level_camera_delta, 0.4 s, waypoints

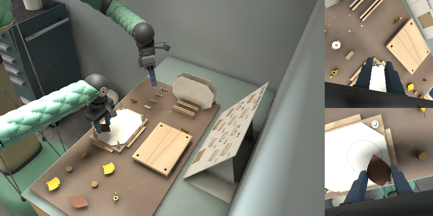R -216 789 714, 0 100 0, -53 -1 -85, 44. L -14 690 889, 22 91 -35, 3 -36 -93, 24. Base. Camera 888, 2 69 73, 100 -3 0

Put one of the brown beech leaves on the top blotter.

R561508577500497500496 L580490527520529506500 B500500500
